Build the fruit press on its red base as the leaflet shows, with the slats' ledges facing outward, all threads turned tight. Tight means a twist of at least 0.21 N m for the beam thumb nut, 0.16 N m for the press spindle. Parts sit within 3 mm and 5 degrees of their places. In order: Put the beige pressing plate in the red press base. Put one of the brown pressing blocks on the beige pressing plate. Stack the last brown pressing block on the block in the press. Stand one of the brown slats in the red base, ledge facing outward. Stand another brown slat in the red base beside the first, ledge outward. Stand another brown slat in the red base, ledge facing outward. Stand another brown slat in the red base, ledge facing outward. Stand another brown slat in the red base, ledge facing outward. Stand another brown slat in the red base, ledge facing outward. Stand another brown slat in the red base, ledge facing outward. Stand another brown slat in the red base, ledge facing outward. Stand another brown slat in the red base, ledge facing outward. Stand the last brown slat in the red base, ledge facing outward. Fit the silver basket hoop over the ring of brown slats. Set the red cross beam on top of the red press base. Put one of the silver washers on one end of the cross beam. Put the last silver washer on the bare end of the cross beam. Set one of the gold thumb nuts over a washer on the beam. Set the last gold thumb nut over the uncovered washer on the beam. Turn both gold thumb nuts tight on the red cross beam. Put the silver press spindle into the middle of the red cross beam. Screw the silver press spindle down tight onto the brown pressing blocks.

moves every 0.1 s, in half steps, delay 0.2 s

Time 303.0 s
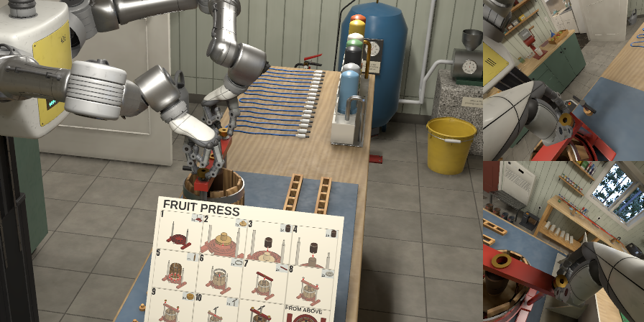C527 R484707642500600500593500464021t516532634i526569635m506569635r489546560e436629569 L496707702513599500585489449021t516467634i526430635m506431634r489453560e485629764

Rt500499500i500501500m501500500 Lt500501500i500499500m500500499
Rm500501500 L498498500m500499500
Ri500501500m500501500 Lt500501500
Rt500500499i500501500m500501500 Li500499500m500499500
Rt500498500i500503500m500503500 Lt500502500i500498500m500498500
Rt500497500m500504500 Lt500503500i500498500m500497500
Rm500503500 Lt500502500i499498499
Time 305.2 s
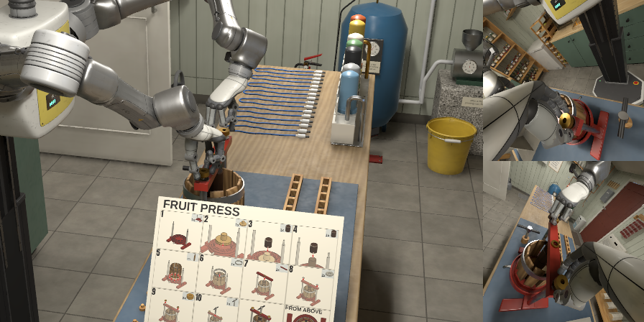C527 R484708642500600500557500582030t515527634i526574636m507574635r489543571e421611564 L496707702513599500570491571031t515473634i526426635m507426635r489456571e476625792

R501496504498466498500e520494519 L496498503494464499500
R497500505498452500500e515568473 L496500503494452499500
R494500501500438502500 L498498500492442500500
R493498497500434502500 L497498496492436500500e476458515
R493498497500436502500 L498498498491438498500
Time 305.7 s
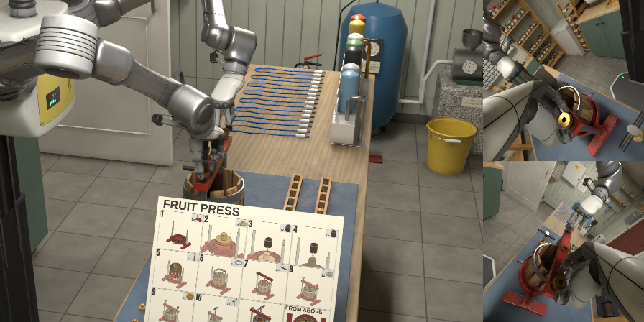C527 R485707642501600499521500598030t515527634i526574636m507574635r489543571e425614565 L496707703513599500537495593031t515473634i526426635m507426635r489456571e471620798

R496498501500440500500 L494498501491444498500e484482513
R496498503500444500500 L491500504490448500500
R499498504498446502500 L493500503490448500500
R500500502498438502500 L496502503492438500500
R500502500498416500500e561534551 L498502500490416500500
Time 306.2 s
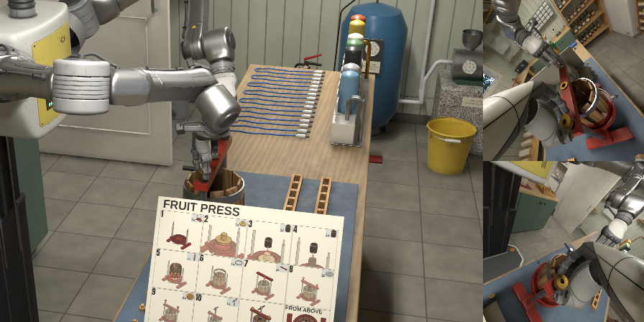C527 R484707642501600500468500595030t515527634i526574636m507574635r489543571e433627566 L495707702513599500486502599031t515473634i526426635m507426635r489456571e466621805

R498502498498396500500 L500500498485396499500
R498500500498386500500e573524580 L500498498483384497500e535580469
R498500500498382500500e568512587 L500498498483382497500
R498498500496382499500e557498585 L497496496485380497500
R498498498496396499500 L495498497489396498500
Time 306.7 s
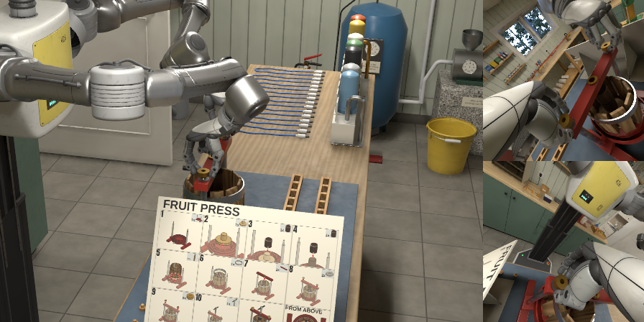C527 R485707642500600502405500532030t515527634i526574636m507574635r489543571e448633582 L495707702512599499413511548031t515473634i526426635m507426635r489456571e472642803

R498498498496438501500 L495496497495438497500
hold
R498500498498498498500
hold
hold
